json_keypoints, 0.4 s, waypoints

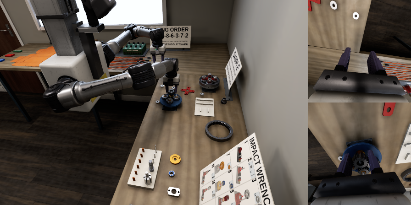R 467 176 82, 0 -1 -100, 100 1 0, 43. L 347 391 179, 0 0 -100, -100 0 0, 47. Base. Camera 623 -770 727, -22 76 -61, 97 22 -8
{"right": {"points": [466.8, 176.8, 202.3, 435.7, 175.7, 82.3, 498.3, 176.1, 82.4]}, "left": {"points": [346.1, 391.0, 299.0, 313.4, 390.8, 178.8, 380.0, 390.8, 179.1]}, "base": [0.0, 0.0, 0.000]}

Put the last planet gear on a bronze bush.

{"right": {"points": [465.9, 175.7, 184.1, 440.5, 174.5, 64.0, 492.4, 174.9, 64.2]}, "base": [-0.1, 0.0, 0.000]}
